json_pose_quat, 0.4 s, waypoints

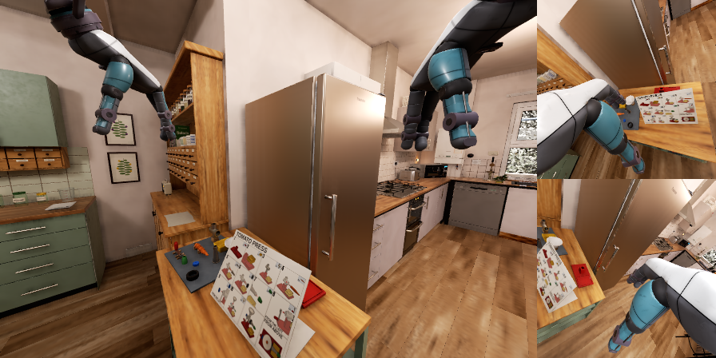R 587 -135 661, 0 0 -100, 100 0 0, 119, tips 21 -14 152, 30 130 154, 6 130 155. L 515 411 687, 0 0 -100, -100 0 0, 119, tips 21 13 152, 30 -130 154, 6 -130 154. Base. Head 18 9. Camera 220 27 644, 94 30 -16, 31 -95 0
{"right": {"position": [0.587, -0.135, 0.661], "rotation": [0.001, -0.707, -0.707, -0.001], "gripper": 0.119, "thumb": [0.021, -0.014, 0.152], "index": [0.030, 0.130, 0.154], "middle": [0.006, 0.130, 0.155]}, "left": {"position": [0.515, 0.411, 0.687], "rotation": [0.001, 0.707, -0.707, -0.002], "gripper": 0.119, "thumb": [0.021, 0.013, 0.152], "index": [0.030, -0.130, 0.154], "middle": [0.006, -0.130, 0.154]}, "base": [0.000, 0.000, 0.000], "head": [0.312, 0.160]}

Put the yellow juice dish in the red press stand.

{"right": {"position": [0.586, -0.134, 0.662], "rotation": [0.000, -0.707, -0.707, -0.001]}, "left": {"position": [0.515, 0.413, 0.687]}, "base": [0.005, 0.040, -0.019]}
